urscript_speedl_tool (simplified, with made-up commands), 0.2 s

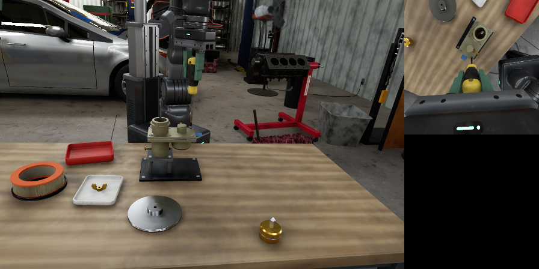R -16 148 781, 0 100 -1, -73 1 69, 32. Base. Camera 439, 3 39 92, 100 -7 0

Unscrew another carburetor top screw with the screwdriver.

speedl(in_tool([0.001, -0.005, 0.000, 0.01, 0.00, -2.03]), a=5)
rq_move(204)
set_base([0.000, 0.000, 0.00])
